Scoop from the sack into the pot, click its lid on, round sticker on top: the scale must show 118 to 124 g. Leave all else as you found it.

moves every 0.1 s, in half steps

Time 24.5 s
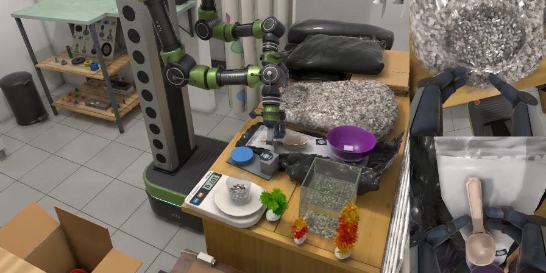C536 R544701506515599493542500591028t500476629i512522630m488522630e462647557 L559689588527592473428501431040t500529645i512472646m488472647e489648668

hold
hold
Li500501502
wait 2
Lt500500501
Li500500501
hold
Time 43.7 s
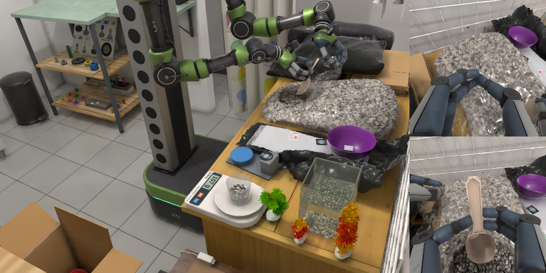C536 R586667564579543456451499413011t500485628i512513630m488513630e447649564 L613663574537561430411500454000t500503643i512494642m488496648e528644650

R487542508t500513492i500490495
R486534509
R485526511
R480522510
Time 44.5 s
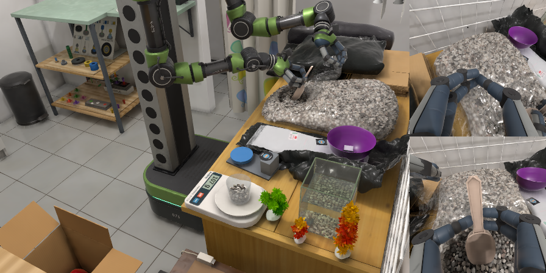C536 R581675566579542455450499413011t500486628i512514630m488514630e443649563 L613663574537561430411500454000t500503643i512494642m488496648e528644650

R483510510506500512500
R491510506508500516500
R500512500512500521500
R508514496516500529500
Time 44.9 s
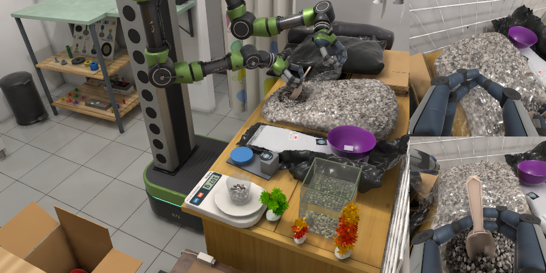C536 R580676567575550457451499413011t500486628i512514630m488514630e443649563 L613663574537561430411500454000t500503643i512494642m488496648e528644650

R510514493520500534500
R510506493520500534500
R510494493518500533500
R510482493515500531500
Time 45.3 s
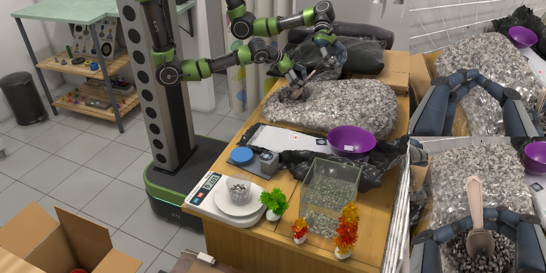C536 R581678566565567463451499413011t500486628i512514630m488514630e451649564 L613663574537561430411500454000t500503643i512494642m488495649e528644650

R512472494514500528500
R510464493514500525500
R509458494513500522500
R508458496510500517500
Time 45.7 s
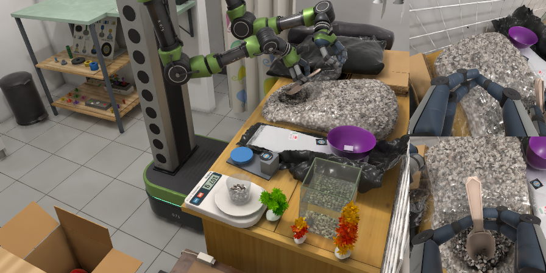C536 R583673565554578469451499413011t500486628i512514630m488514630e460648564 L613663574537561430411500454000t500503643i512494642m488495649e528644650

R507462498508500513500
R504474498
hold
hold
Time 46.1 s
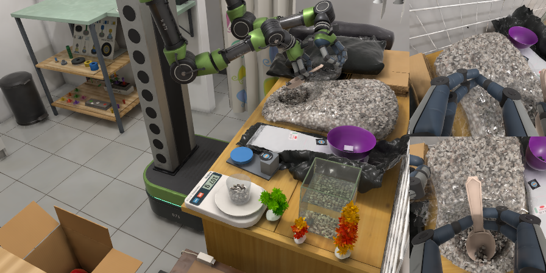C536 R584669565549582472451499413011t500486628i512514630m488514630e465647564 L613663574537561430411500453000t500503643i512494642m488495649e528644650

R499498502499500502500
hold
hold
hold
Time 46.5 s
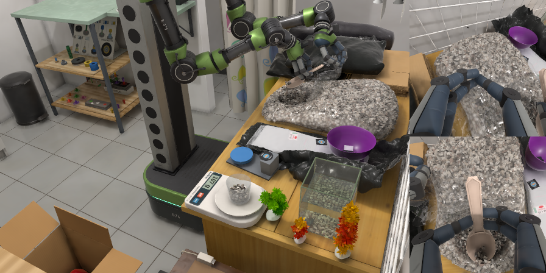C536 R584668565549582471451499413011t500486628i512514630m488514630e465647564 L613663574537561430411500453000t500503643i512494642m488495649e528644650

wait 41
Lt500485492
hold
hold
hold
hold
hold
hold
hold
hold
hold
hold
hold
hold
hold
hold
hold
hold
hold
hold
hold
hold
hold
hold
hold
hold
R494496488
R488492472500502500500
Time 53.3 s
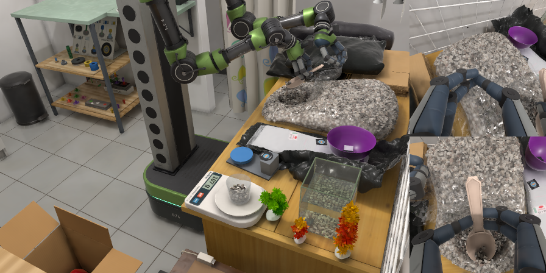C536 R584668564549582471451499413011t500486628i512514630m488514630e465647564 L613663574536561430411500454000t500500642i512493642m488494650e528644650

R475486442502504501500
R464480417502506501500
R453476391502508504500
R449474376502510504500
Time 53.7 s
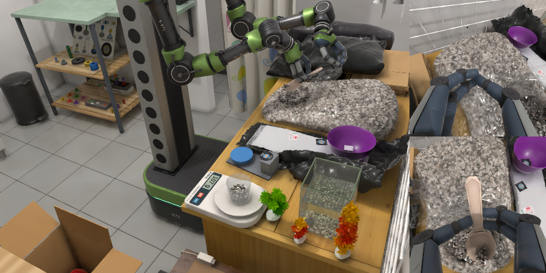C536 R579666553548583471449499414012t500484629i512513630m488513630e462647562 L613664574536561430411499454000t500502643i512493642m488496649e528644650

R442476366501510506500
R445474365502510504500
R445478365501510506500
R445480366501512506500
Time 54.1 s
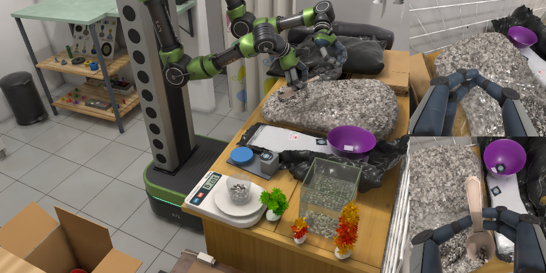C536 R570662530544585470444499417011t500485628i512513630m488513630e460648559 L613663574536561430411500454000t500500642i512493642m488495649e528644650

R445480366501512506500 Li500503499
R445482365502510504500
R445482366502510504500
R445484366502510504500
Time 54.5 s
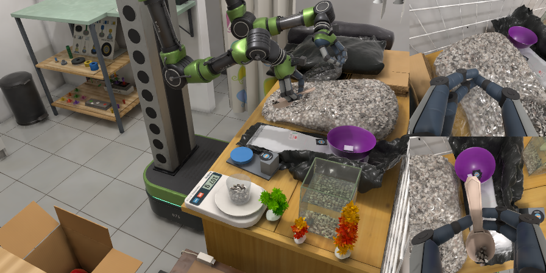C536 R561659508540586469439499420011t500485628i512513630m488513630e462647554 L613663574536561430411500454000t500500642i512493642m488495649e528644650

R445486366501510506500
R445488366501510506500
R442490366501512506500
R442492366501512506500
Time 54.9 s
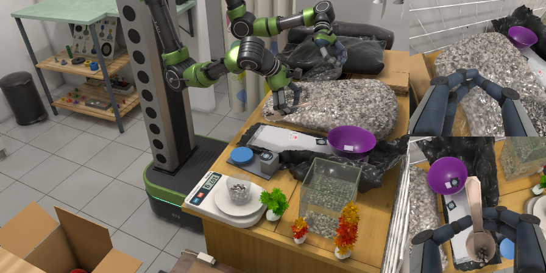C536 R552658485536587467435498424011t500485628i512513630m488513630e465645545 L613663574536561430411500454000t500500641i512493642m488495649e528644650

R443492364502510504500
R445494366502510504500
R445496366502510504500
R445498366501510506500
